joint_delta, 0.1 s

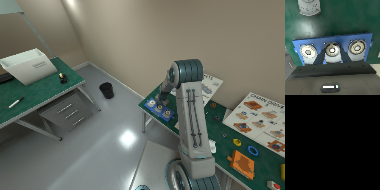R joints -31 45 -6 107 9 28 37, 500 219 40, 0 0 -100, -31 -95 0, 51. Torso joints 541. Base. Camera -5 180 768, 60 25 -76, 39 -92 0

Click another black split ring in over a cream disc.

R500500500500500500500515 B500500500
